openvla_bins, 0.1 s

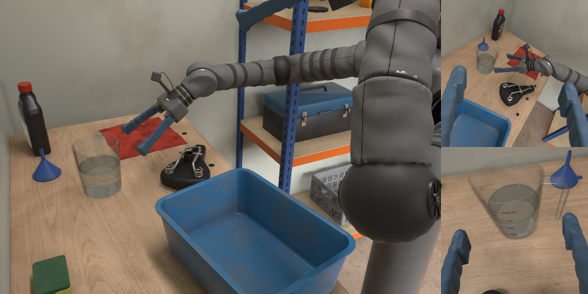R -236 -22 1109, -74 67 -9, -48 -42 77, 124. L 82 -237 693, -66 11 74, 62 -48 63, 124. Camera 642, 0 -88 -48

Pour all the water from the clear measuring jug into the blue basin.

121 136 128 128 128 128 255 128 128 128 128 128 128 255
